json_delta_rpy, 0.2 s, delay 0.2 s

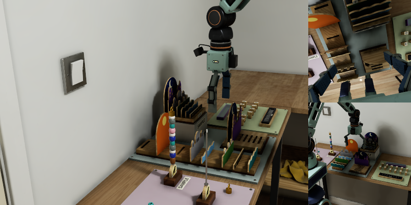R 486 -117 151, 0 0 -100, 6 -100 0, 138. Camera 89 1000 561, 47 -82 -32, -87 -49 -3

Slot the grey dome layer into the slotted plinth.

{"arm": {"position": {"x": 10.1, "y": 35.8, "z": -24.9}}}
